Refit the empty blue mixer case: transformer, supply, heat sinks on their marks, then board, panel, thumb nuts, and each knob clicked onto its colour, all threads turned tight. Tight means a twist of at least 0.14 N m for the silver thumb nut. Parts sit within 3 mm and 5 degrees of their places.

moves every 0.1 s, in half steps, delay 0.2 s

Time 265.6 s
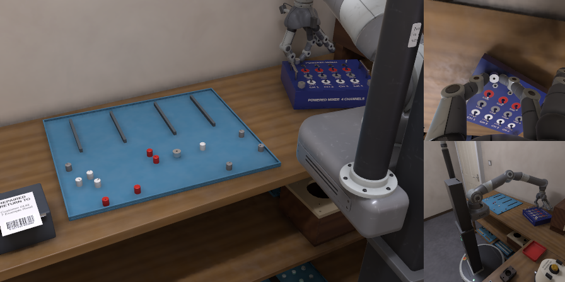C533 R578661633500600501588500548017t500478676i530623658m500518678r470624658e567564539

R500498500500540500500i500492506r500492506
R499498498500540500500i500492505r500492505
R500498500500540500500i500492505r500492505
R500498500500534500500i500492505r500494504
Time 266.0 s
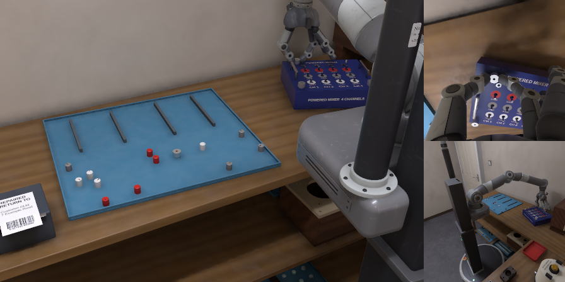C533 R578661634500600500598500519015t500479675i530613666m500517677r470613666e566565539

R500500500500518500500i500492505r500493504
hold
hold
R499498498t500508497i500499500m500487495r500501500
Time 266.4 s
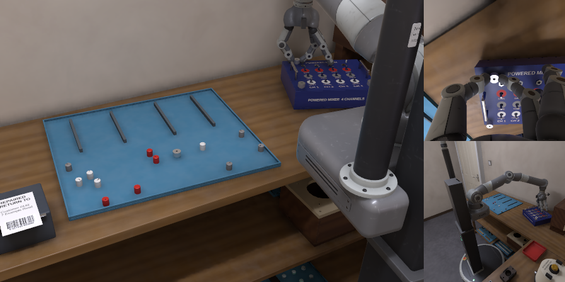C533 R578661634500600500600500496015t500479675i530603673m500518678r470604672e565566539

R501496497500502500500t500501499i500502499m500498499r500502499
Rt500499500m500501500r500502499
R500496500t500498500m500502500
R500494500t500497500m500503500
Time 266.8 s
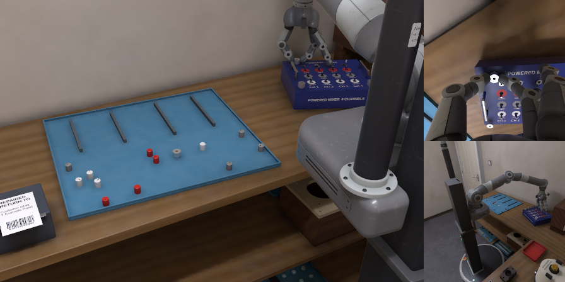C533 R578661633500600500600500496016t500479675i530600674m500518678r470603673e565566539

R500490500
R498474497i500502499m500502500r500502499
R493456490500498500500t500497500i500512492m500503500r500511493
R473446468500492500500i500513491m500503500r500513491
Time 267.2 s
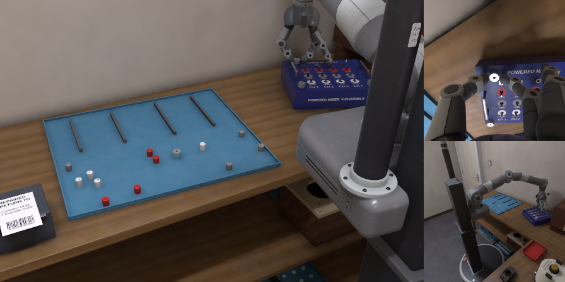C533 R578659633500600500600500495022t500476675i530602673m500522678r470603673e565565539

R451452442500486500500i500513491r500511492
R433470423499480498500i500512491r500509492e434428436
R425490411499476498500t500499500i500509493m500501500r500509493e430438429
R421500406499476498500r500507494e439440425
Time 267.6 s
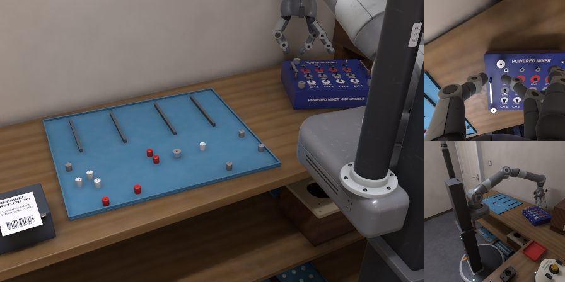C533 R572649626500600501600500501028t500473675i530615665m500525678r470615665e559553532

R420500404499476498500
R420498404499478498500
R420500404498478497500i500501499r500501499
R421500406498476497500
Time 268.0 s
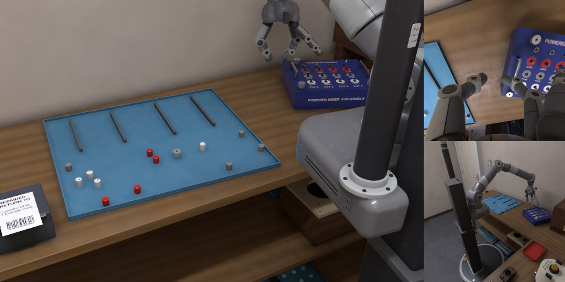C533 R555648606500600501598499519030t500473675i530624658m500526678r470624658e545539515

R421500406499476498500
R422500408499476498500
R422500408499476498500
R422498408499478498500
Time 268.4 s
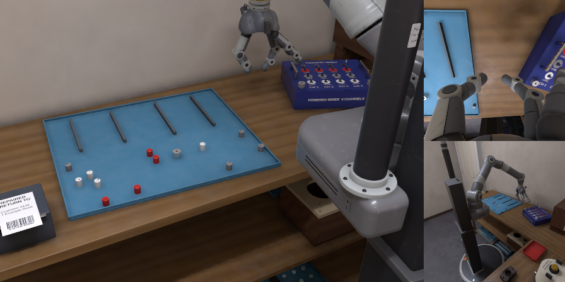C533 R537648585502600502593498536030t500473675i530624657m500526678r470625657e538529499

R421498406500478500500
R421500406498478501500
R422500408499476498500e484486438
R422500408499476498500e483490436
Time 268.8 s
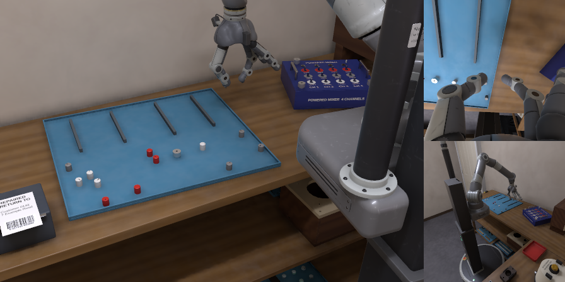C533 R520648564502600503585497552030t500473675i530625657m500526678r470625657e535522483

R421500406499478498500
R421500406500478500500
R424506409500476500500
R427526414500478500500
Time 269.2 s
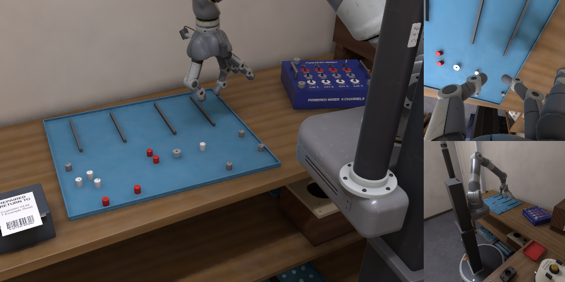C533 R502648543503600503574496567030t500473675i530625657m500526678r470625657e532519469

R434548421500480500500
R453568445500486500500
R473576468498492501500
R490562485
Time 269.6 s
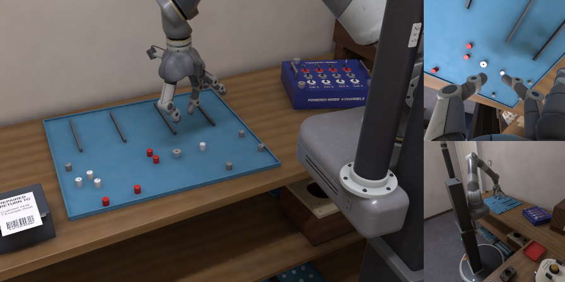C533 R486653524503600504562495578030t500473675i530625657m500526678r470625657e528521459

R498542497
R501520502
hold
hold
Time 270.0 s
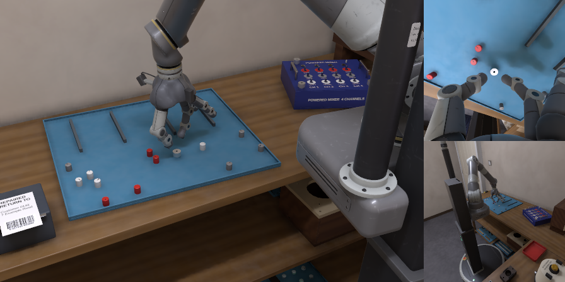C533 R482667520503600503559496581030t500473675i530625657m500526678r470625657e521528460

hold
hold
R503518501502500499500
R504536499t500499500
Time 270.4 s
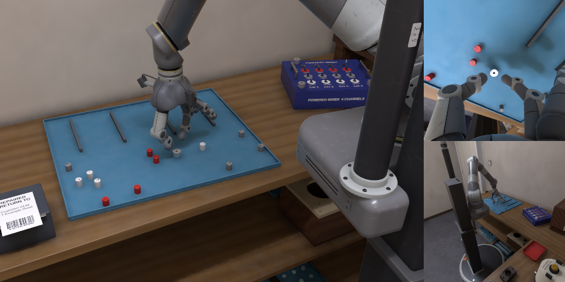C533 R482668520502600503559496581030t500473675i530625657m500526678r470625657e521528461

R504540499t500502500i500499501m500495499r500499501
R503532501500498500500i500500499m500498500r500501500
R503518501t500503499i500498501m500494498r500498502
Rt500500501i500501499m500501500r500499500
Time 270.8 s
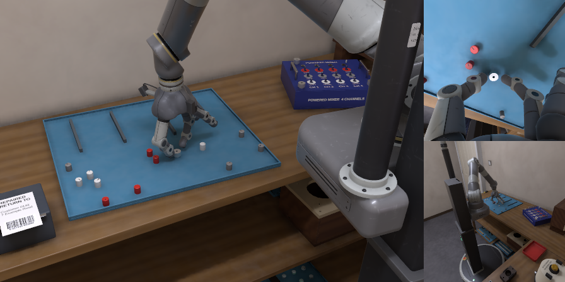C533 R483675520503600504559495581027t500473675i530624657m500524678r470624657e519532462

Rr500500499
Rt500502501m500498501r500503497
Rt500505500
Rt500506500
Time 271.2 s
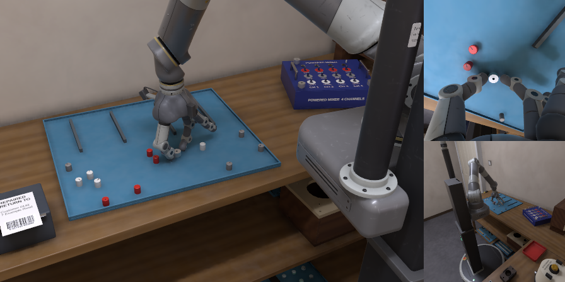C533 R483676520503600504558495581026t500474676i530625657m500523677r470620661e518533463

Rt500506500m500495500r500504496
Rt500502500m500495500
Rt500503499i500498502m500494498r500503497
Rt500508497i500493506m500488495r500500499
